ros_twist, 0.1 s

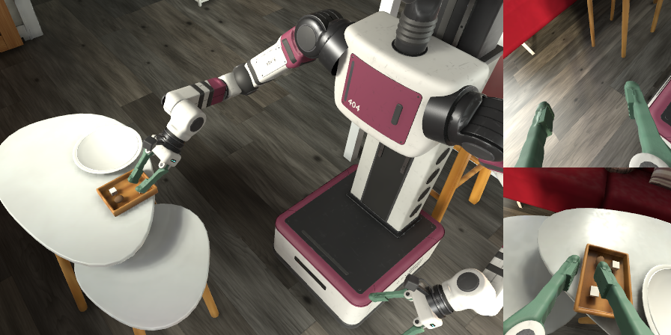R 544 -334 546, 80 0 -59, 1 -100 1, 23. L 284 269 428, 65 -43 -63, -58 -81 -5, 100. Camera 758 378 1392, -42 -51 -75, -78 63 1

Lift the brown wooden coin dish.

right_twist: {linear: {x: 0.034, y: -0.003, z: -0.071}, angular: {x: 0.00, y: 0.00, z: 0.00}}
right_gripper: {position: 0.023}
left_twist: {linear: {x: 0.000, y: 0.000, z: 0.000}, angular: {x: 0.00, y: 0.00, z: 0.00}}
left_gripper: {position: 0.100}
